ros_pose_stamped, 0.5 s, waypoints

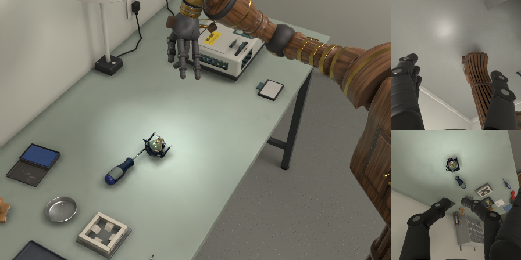R 524 -551 352, 31 12 -94, -15 99 7, 18, tips 0 -19 145, 23 103 129, 0 17 146, -23 103 129. L 435 370 328, 0 0 -100, 0 -100 0, 126, tips 0 76 145, 23 -74 147, 0 -74 147, -23 -74 147. Camera 821 561 1214, -22 -67 -70, -96 28 3
right_pose: {position: {x: 0.5244, y: -0.5507, z: 0.3521}, orientation: {x: -0.071, y: 0.983, z: 0.047, w: 0.163}}
right_gripper: {position: 0.0178}
right_thumb: {thumb_x: 0.0000, thumb_y: -0.0185, thumb_z: 0.1448}
right_index: {index_x: 0.0230, index_y: 0.1025, index_z: 0.1292}
right_middle: {middle_x: 0.0000, middle_y: 0.0170, middle_z: 0.1461}
right_ring: {ring_x: -0.0230, ring_y: 0.1025, ring_z: 0.1292}
left_pose: {position: {x: 0.4355, y: 0.3697, z: 0.3280}, orientation: {x: 1.000, y: 0.000, z: 0.001, w: 0.000}}
left_gripper: {position: 0.1261}
left_thumb: {thumb_x: 0.0000, thumb_y: 0.0758, thumb_z: 0.1449}
left_index: {index_x: 0.0230, index_y: -0.0741, index_z: 0.1465}
left_middle: {middle_x: 0.0000, middle_y: -0.0741, middle_z: 0.1465}
left_ring: {ring_x: -0.0230, ring_y: -0.0741, ring_z: 0.1465}

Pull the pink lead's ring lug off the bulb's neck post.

right_pose: {position: {x: 0.5767, y: -0.5675, z: 0.2062}, orientation: {x: -0.108, y: 0.990, z: 0.038, w: 0.086}}
right_gripper: {position: 0.0185}
right_thumb: {thumb_x: 0.0000, thumb_y: -0.0190, thumb_z: 0.1446}
right_index: {index_x: 0.0230, index_y: 0.1029, index_z: 0.1294}
right_middle: {middle_x: 0.0000, middle_y: 0.0171, middle_z: 0.1461}
right_ring: {ring_x: -0.0230, ring_y: 0.1029, ring_z: 0.1294}
left_pose: {position: {x: 0.4358, y: 0.3700, z: 0.3275}, orientation: {x: 1.000, y: 0.000, z: 0.000, w: 0.000}}
